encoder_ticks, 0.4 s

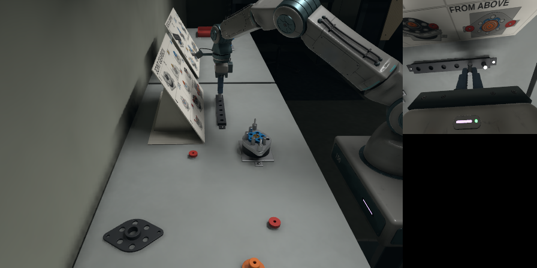R joints 28 54 -31 68 28 65 -61, 525 -445 66, 1 0 -100, 1 -100 0, 10. Torso joints 482. Camera 572 650 563, 2 -84 -55, -100 -2 -1
2365,2665,1697,2822,2366,2784,1359,10,482

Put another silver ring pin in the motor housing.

2309,2547,1674,2906,2326,2818,1382,0,483
